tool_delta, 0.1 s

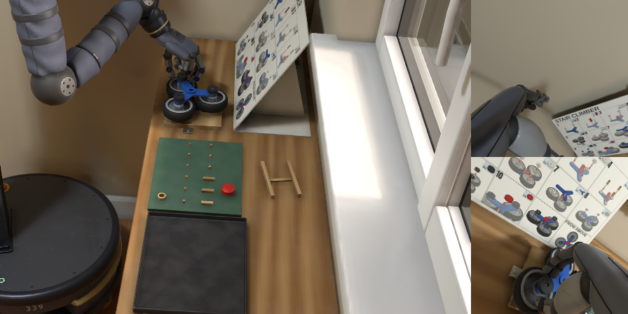R -57 978 1530, 0 100 0, 99 0 -14, 35, tips 15 21 124, 23 72 125, 6 71 125, -10 40 61, -21 39 55. L 102 503 1656, 0 100 0, -97 0 -24, 96, tips 15 12 123, 21 -106 124, 4 -106 125, -13 -107 122, -28 -104 102. Camera 1815, 5 63 78, 100 -8 0

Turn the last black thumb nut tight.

R500500500500500495499t500500500i500500500m500500500r500500502l500501502 L500500500
